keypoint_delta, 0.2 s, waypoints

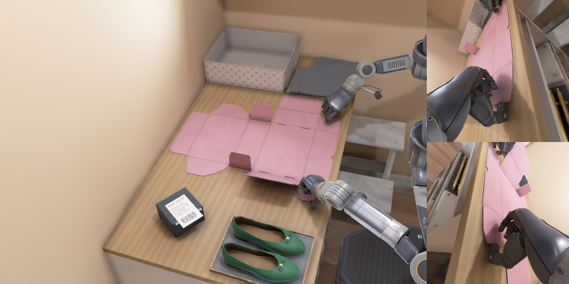R 366 1202 1358, -36 93 12, -64 -15 -76, 16, tips 17 24 108, 17 68 108, 6 44 74, -10 41 66, -21 39 60. L 220 1203 959, -34 93 14, 0 14 -99, 17, tips 17 -24 108, 17 -68 107, 6 -43 74, -10 -40 66, -21 -39 60. Base. Camera 2009, -6 69 72, 100 9 0

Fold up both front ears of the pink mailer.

R487493464499500494505501501t502503498i500499500m500500500r500500499l500500500 L490494470500498516500502487t502496498i500500500m500500500r500500500l500500499 B500500500
